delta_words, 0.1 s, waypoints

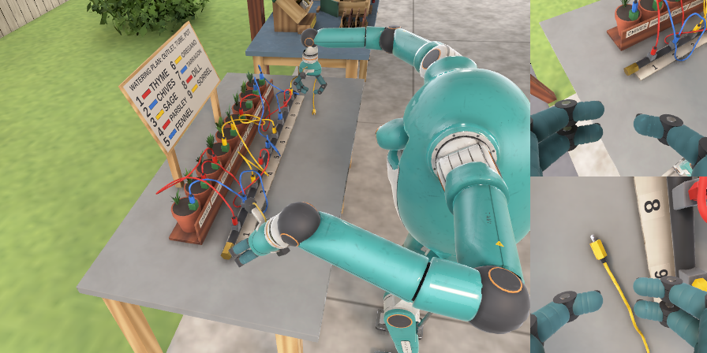R 115 857 1523, -1 100 2, -90 -1 43, 26, tips 0 -23 129, 12 21 130, -12 21 131. L -86 680 581, -42 76 49, 76 0 65, 26, tips 0 22 130, 12 -21 131, -12 -21 131. Base. Camera 933, -5 65 76, 100 8 0

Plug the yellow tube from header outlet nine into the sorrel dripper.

R near 8 cw 46 tipleft 1 close 1t500501500i500501500m500501500 L left 1 near 1 tipaway 0t500501500i500499500m500500500 B500500500
